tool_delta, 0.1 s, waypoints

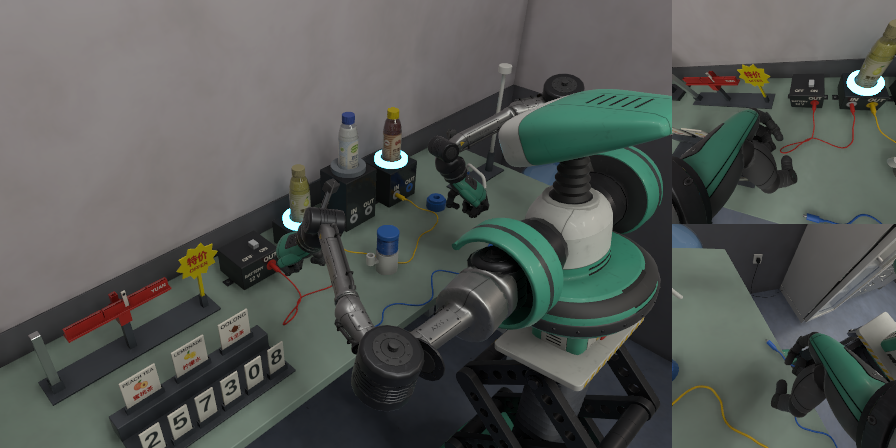R 326 888 1281, -14 97 20, 96 18 -21, 14, tips 17 26 106, 17 67 107, 6 43 74, -10 40 66, -22 39 60. L -74 819 991, 26 91 32, 94 -16 -31, 14, tips 17 -26 106, 17 -68 108, 7 -44 74, -10 -40 66, -22 -40 59. Base. Camera 1012, -1 58 81, 100 1 0

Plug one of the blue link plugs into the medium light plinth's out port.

R517586503472516529501t500500500i500501500m499500500r500500500l500500500 L501500500500500500501t500500500i500499500m500500500r500500500l500500499 B500500500
